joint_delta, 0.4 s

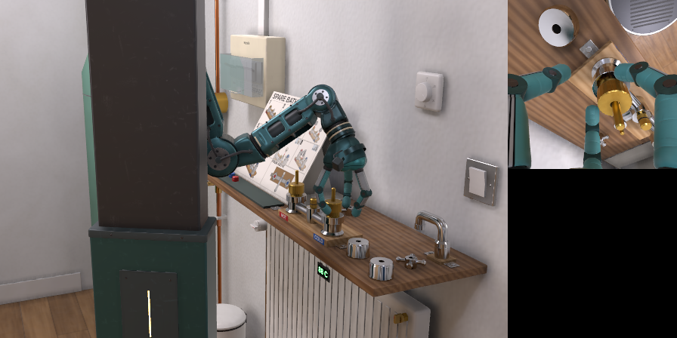R joints 82 11 114 -29 -96 -142, 83 -380 1041, 0 0 -100, 66 75 0, 58, tips 0 -36 152, 31 18 153, -34 20 153. Torso joints 843. Base. Camera -1249 -333 1458, 96 11 -24, 12 -99 0

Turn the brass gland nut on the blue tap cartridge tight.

R386496502441452581497t500500500i499499500m503498499 B499500499
